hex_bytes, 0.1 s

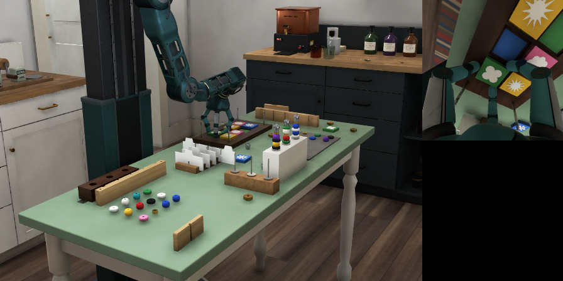R 10 610 2046, -7 100 5, 82 8 -56, 58, tips 0 -36 151, 33 19 151, -33 19 151. Base. Camera 644, -1 30 95, 100 2 0

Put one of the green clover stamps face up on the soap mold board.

8008037E77A780B8009708008008008008008007EF80A805800800800
